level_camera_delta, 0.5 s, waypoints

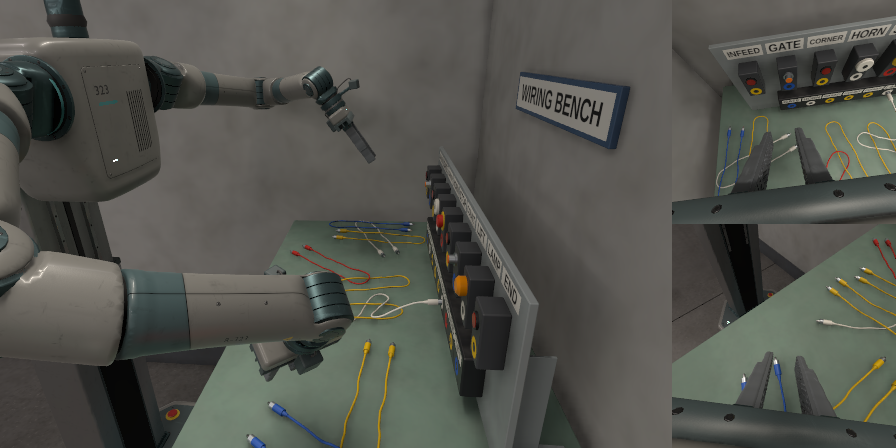R -113 495 555, -32 81 50, 84 1 54, 34. L 93 285 1199, 57 82 -7, -11 0 -99, 34. Base. Camera 607, -1 38 92, 100 3 0

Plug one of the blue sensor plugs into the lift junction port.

R490562504500462499500 L501500499 B500500500
